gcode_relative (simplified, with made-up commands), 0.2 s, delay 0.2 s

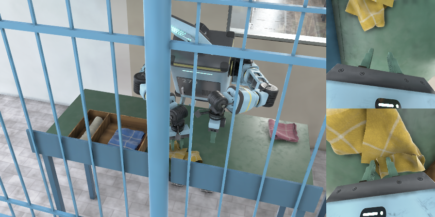R 604 -7 18, 0 0 -100, 47 -88 0, 31. L 599 168 119, 0 -1 -100, -100 0 0, 40. Base. Camera 1874 280 1170, -79 -22 -58, -27 96 0

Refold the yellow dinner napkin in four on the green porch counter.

T1 G91 G1 X-1.0 Y-0.1 Z-0.3 A0.0 B0.0 C0.0 S21.3
